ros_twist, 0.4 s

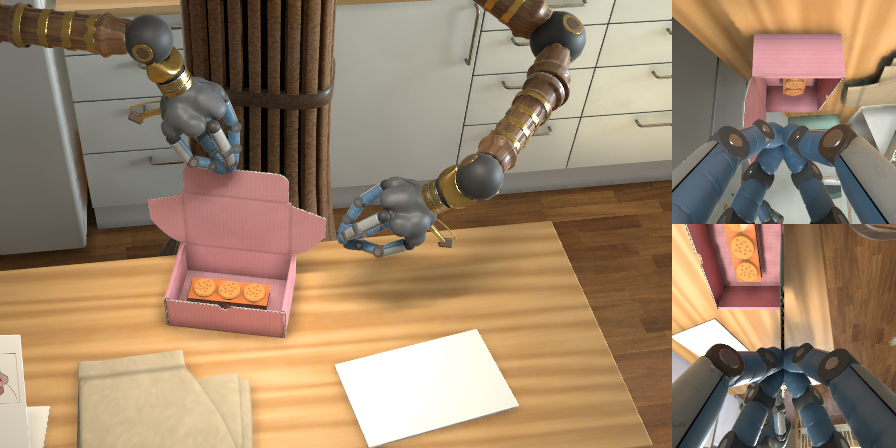R 512 8 1162, 2 42 -91, -67 68 30, 3, tips 0 -12 179, 10 -1 180, 0 11 180, -11 0 180. L 573 248 1051, -3 -77 -64, 73 43 -54, 2, tips 0 10 180, 11 -1 181, 0 -12 180, -11 -1 181. Base. Camera 1837 226 2365, -70 0 -71, -5 100 5

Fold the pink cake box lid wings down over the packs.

right_twist: {linear: {x: 0.102, y: -0.004, z: -0.032}, angular: {x: 0.01, y: 0.21, z: 0.00}}
right_gripper: {position: 0.000}
right_thumb: {thumb_x: 0.000, thumb_y: 0.050, thumb_z: -0.034}
right_index: {index_x: -0.072, index_y: 0.000, index_z: -0.052}
right_middle: {middle_x: 0.001, middle_y: -0.071, middle_z: -0.055}
right_ring: {ring_x: 0.073, ring_y: -0.001, ring_z: -0.053}
left_twist: {linear: {x: -0.015, y: -0.005, z: -0.009}, angular: {x: 0.00, y: 0.00, z: 0.00}}
left_gripper: {position: 0.000}
left_thumb: {thumb_x: 0.000, thumb_y: 0.003, thumb_z: 0.002}
left_index: {index_x: 0.004, index_y: -0.003, index_z: 0.002}
left_middle: {middle_x: 0.000, middle_y: 0.000, middle_z: 0.000}
left_ring: {ring_x: -0.004, ring_y: -0.003, ring_z: 0.002}
cmd_vel: {linear: {x: 0.000, y: 0.000}, angular: {z: 0.000}}
